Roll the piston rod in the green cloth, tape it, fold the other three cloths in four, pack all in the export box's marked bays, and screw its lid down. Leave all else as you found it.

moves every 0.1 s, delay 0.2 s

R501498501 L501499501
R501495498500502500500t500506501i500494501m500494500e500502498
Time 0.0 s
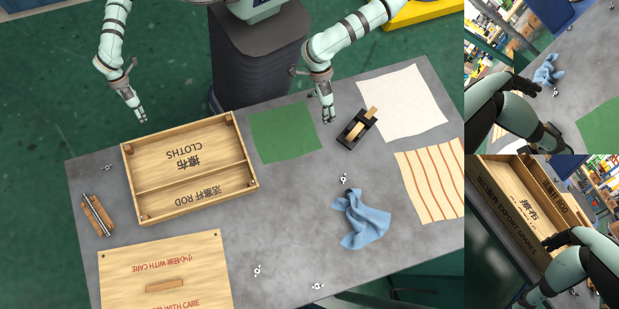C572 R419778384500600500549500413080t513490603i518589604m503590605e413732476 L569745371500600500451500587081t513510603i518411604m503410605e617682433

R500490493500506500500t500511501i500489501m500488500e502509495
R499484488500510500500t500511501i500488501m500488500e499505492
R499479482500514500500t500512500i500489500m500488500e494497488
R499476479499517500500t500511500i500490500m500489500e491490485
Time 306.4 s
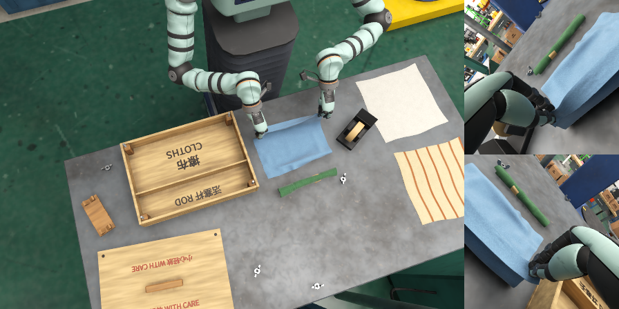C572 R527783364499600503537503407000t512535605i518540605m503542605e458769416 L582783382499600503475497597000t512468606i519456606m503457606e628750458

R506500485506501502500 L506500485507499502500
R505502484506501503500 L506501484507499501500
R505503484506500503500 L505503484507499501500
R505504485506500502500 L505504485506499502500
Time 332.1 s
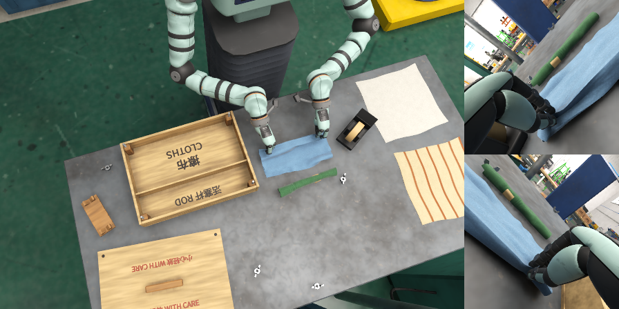C572 R536799355509597476533474409000t512530605i518541605m503541605e457770418 L582799369506597475474526593000t512471605i519460605m504460607e621758460

R499500503498500499500 L499500503498500499500
R498502506497500499500 L498502505497500499500
R498503507497500499500 L498503506497500499500
R498503506497500499500 L498502505497500499500
L499501504
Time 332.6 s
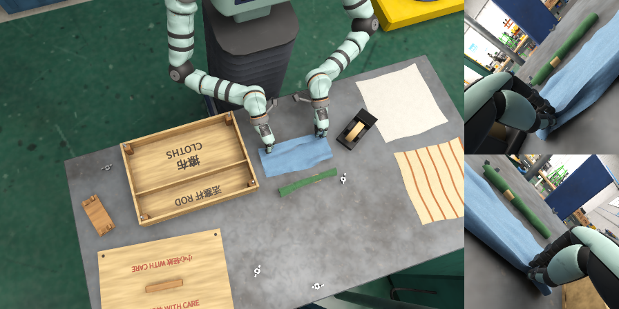C572 R535800357511596472533470410000t512530605i518541605m503541605e455771420 L582800371508596471475530592000t512471605i519460605m504460607e620759462

L499500502499500500500
hold
hold
hold
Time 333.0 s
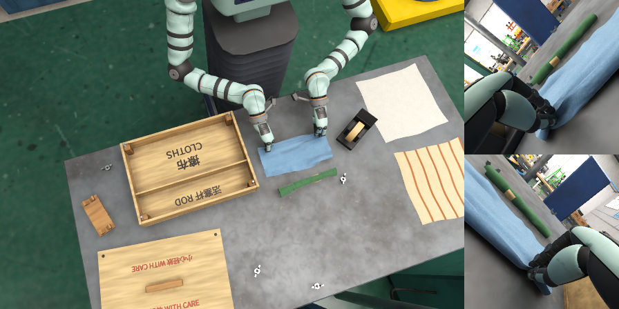C572 R535801357511595471533469411000t512530605i518541605m503541605e455771421 L581801371508595470475531592000t512471605i519460605m504460607e620760463

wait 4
R499499502t501512497i499495498m500498499 L500498502t501489496i498505498m500504497
R499498503t501502498i500505500m500507500 L499498503t501498498i499495501m499494499
R498498504t501492499i500515500m500516500 L499498504t500508499i501483501m499487499
R498498504t501488499i500519500 L499498504t500512499i500480501m500484500e502498500
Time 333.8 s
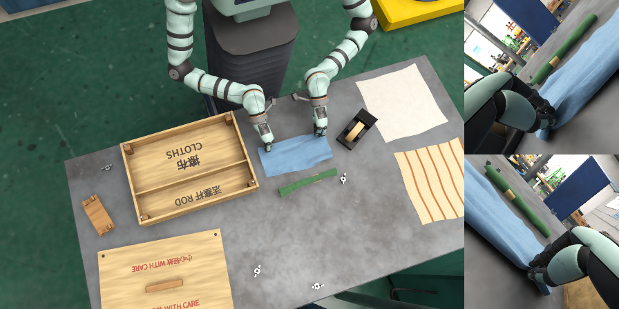C572 R535800357511595471533469411000t512530605i518541605m503542605e455772422 L581800371508595470475531592000t513470605i518460605m504459606e620760463

R499499504t500487500i500518499m500514500 L499498504t500512500i500482500m500484500
R499499504t500492500i500510499 L498499504i499490499
R498498504t500497500i500504500 L498499504
R498498504 L498498504
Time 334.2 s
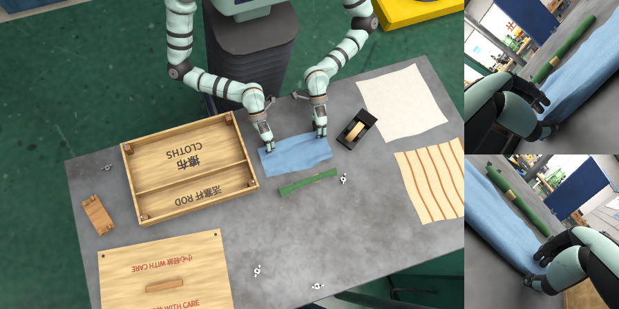C572 R534800359511595471533469411029t513518604i518560605m503560605e454772423 L581800373508595470475531592029t513482604i518440606m503441605e621760464

R499498504 L499498504
R499498504 L499498504
R499498504 L499498503
R499499503 L499498503t500499500
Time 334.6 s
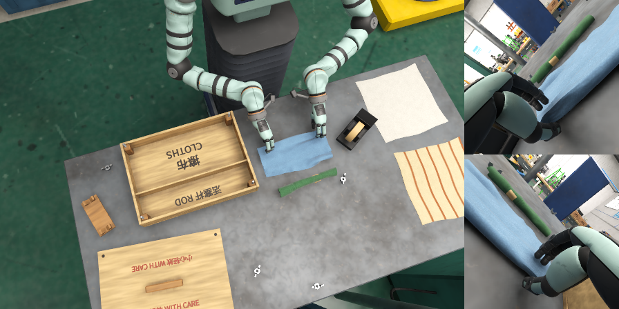C572 R534800360511595471533469411030t513518604i518561605m503560605e453772424 L580800374508595470475531592031t513483604i517439605m503440605e621760465

R499499502
hold
hold
R499494503 L499495503
R498490505501500500500 L498490505502500500500
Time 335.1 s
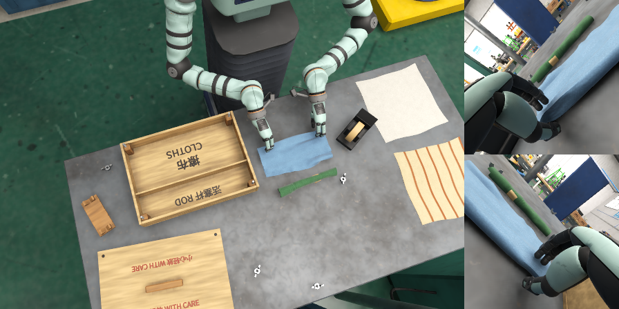C572 R534800361511595471533469411030t513518604i518561605m503560605e453772424 L580800375508595470475531592030t513482604i517439605m503440605e621761465

R498485506503500501500e500499497 L497485507503500501500
R498481507504500502500 L497481507504500501500
R498479507504500502500 L498479506504500501500
R498479505504500501500 L498479505504500501500e503495494
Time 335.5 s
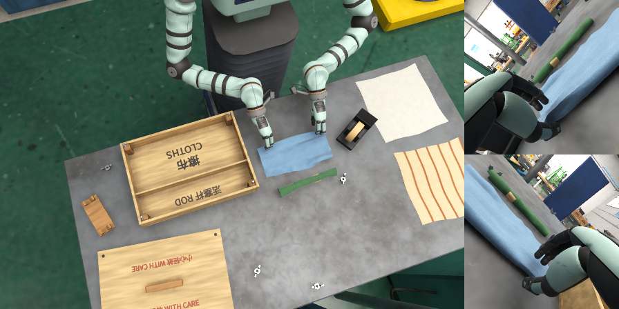C572 R533796363510596474533472410030t513518604i518561605m503560605e453772424 L579796377507596473474528593030t513482604i517439605m503440605e621760466

R499479503505500501500 L499478503505500501500
R499479502505500502500 L500479502505500501500
R500483502503500502500 L499484502504500501500
R500489502502500501500 L499489502
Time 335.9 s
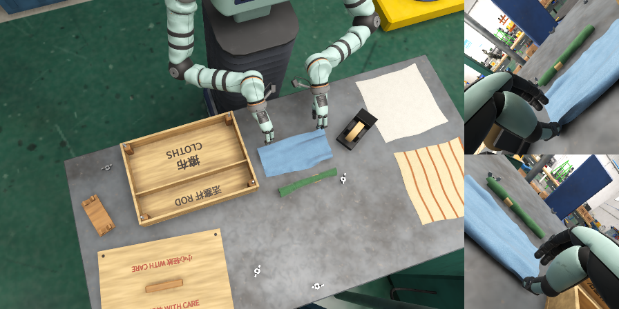C572 R532787365508598481534480408030t513518604i518561605m503560605e457773423 L579787379505598480474521594030t513482604i517439605m503440605e622758463

L499494502501500500500
hold
hold
hold
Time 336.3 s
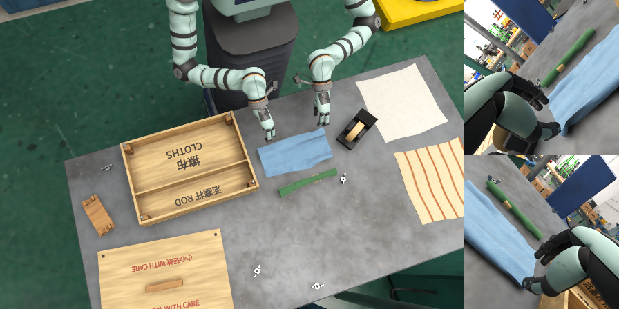C572 R533783365507598484534483408030t513518604i518561605m503560605e459773423 L579783379505598483474517595030t513482604i517439605m503440605e622758462

R497497502500499500500 L499499499500503500500t500506500i500494500m500494500
R495496503500497500500 L498500497501508500500t500512500i500489500m500488500
R494494505500496500500 L497501495501512500500t500517500i500484500m500483500
R492493506500495500500 L497501494501515500500i500487500
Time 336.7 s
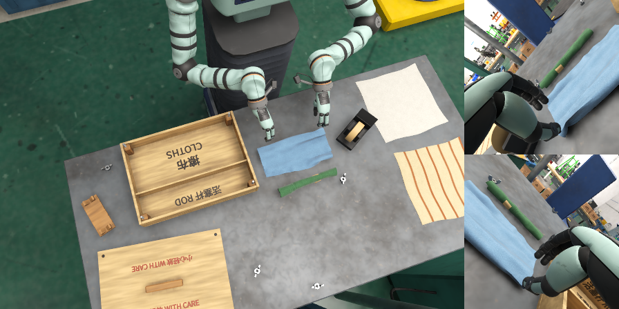C572 R532783366507598484536483408030t513518604i518561605m503560605e458773423 L578784378504599484479517596039t513486604i517435605m503435605e623757461

R491493506500494500500 L496501493502516499500
R491493507500494500500e485496497 L495501493502517499500
R491493507500494500500 L496502493502517500500
R492493506500494500500 L496501493502517500500
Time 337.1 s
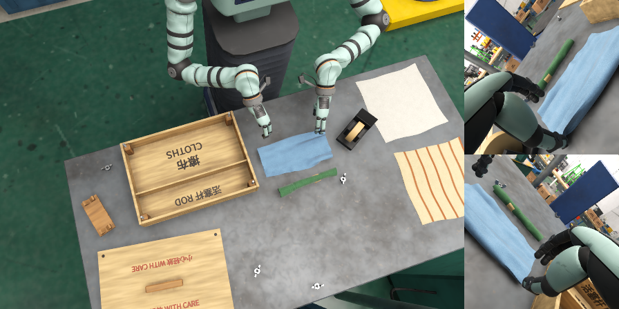C572 R528780368508598485544483412030t513518604i518561605m503560605e452772423 L577785375501599486503514599064t513499604i518422605m503422605e628751459

R492493506500494500500 L496501493502517500500
R491493507500495500500 L496501494502517500500e507483490
R491493507500495500500 L497501494501516500500e506483489
R491493506500494500500 L496501493501516500500
